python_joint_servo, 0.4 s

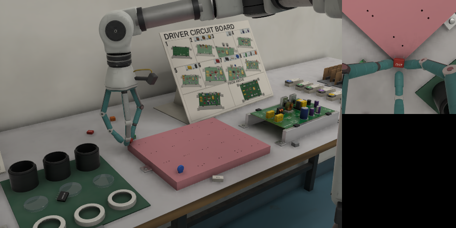R joints 84 48 -94 81 -94 80 134, 580 -255 29, -2 -1 -100, 19 98 -1, 16, tips 0 -17 199, 12 8 199, -10 6 199. Torso joints 350. Base. Camera 47 425 457, 46 -80 -38, -87 -50 0
arm.servo_j([1.468, 0.844, -1.646, 1.413, -1.638, 1.393, 2.339])
arm.gripper.move(0.016)
arm.move_thumb(0.000, -0.017, 0.199)
arm.move_index(0.012, 0.008, 0.199)
arm.move_middle(-0.010, 0.006, 0.199)
torso.move(0.350)
base.move(0.000, 0.000, 0.000)

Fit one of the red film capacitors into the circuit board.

arm.servo_j([1.452, 0.939, -1.601, 1.526, -1.598, 1.317, 2.162])
arm.gripper.move(0.001)
arm.move_thumb(0.000, -0.015, 0.199)
arm.move_index(0.009, 0.005, 0.199)
arm.move_middle(-0.009, 0.006, 0.198)
